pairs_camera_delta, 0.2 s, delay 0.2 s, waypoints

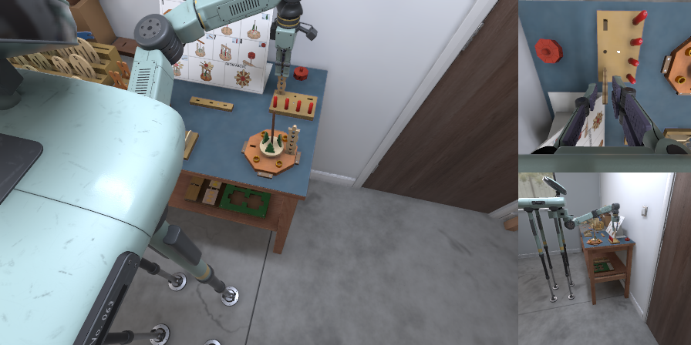R 79 -343 854, -1 51 86, -24 84 -50, 24. Base. Camera 1541, 0 -51 -86

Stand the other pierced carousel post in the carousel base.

position x=+0 y=-1 z=-1 rotation rx=+0.0 ry=+0.0 rz=-0.3 grip=-24 | base forward=+0 left=+0 turn_left=+0.0
